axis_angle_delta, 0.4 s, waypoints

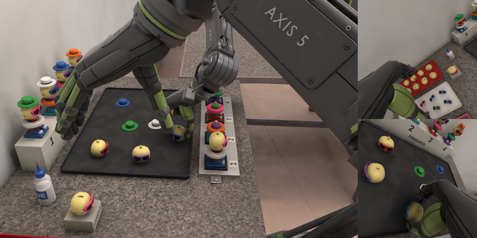R 457 -68 34, -1 -1 -100, 88 -48 -1, 36, tips 15 20 124, 24 72 125, 6 71 125, -10 40 64, -21 39 58. L 498 309 302, 0 0 -100, -100 0 0, 96, tips 15 12 123, 21 -106 124, 4 -106 125, -13 -107 122, -28 -104 102. Base. Camera 398 653 530, 7 -84 -54, -100 -8 0

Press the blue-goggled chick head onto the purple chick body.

right position: -1.5 0.0 5.4; rotation: 0.01 -0.01 1.00 19.8; gripper: 2.1; thumb: 0.3 3.1 -1.0; index: -0.1 -1.5 -0.4; middle: 0.0 -1.5 -0.5; ring: 0.0 0.0 -0.4; little: 0.1 0.0 -0.4
left position: 0.0 0.0 0.0
base: 0.0 0.0 0.0
